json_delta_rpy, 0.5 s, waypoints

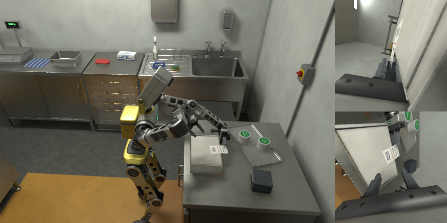R 389 -58 225, 67 -7 -74, 74 2 67, 56. L 581 -11 80, -1 -100 0, 0 0 -100, 26. Base. Camera 301 -1320 1308, -7 81 -59, 100 9 0

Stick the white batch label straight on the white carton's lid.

{"left": {"position": {"x": 0.1, "y": 1.1, "z": 0.3}, "grip": 0.00}, "base": {"forward": -0.2, "left": 0.0, "turn_left": 0.0}}
